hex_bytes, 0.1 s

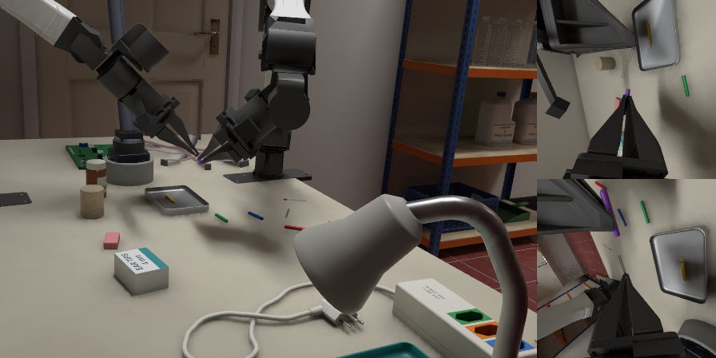R -117 232 972, 67 69 26, -65 72 -23, 2. L -89 225 903, -73 68 4, 68 73 -2, 5. Camera 339, 2 27 96, 100 -7 0

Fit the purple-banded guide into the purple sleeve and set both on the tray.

8087FE8028097D17FDFFF8187F27FC81C815821FFF
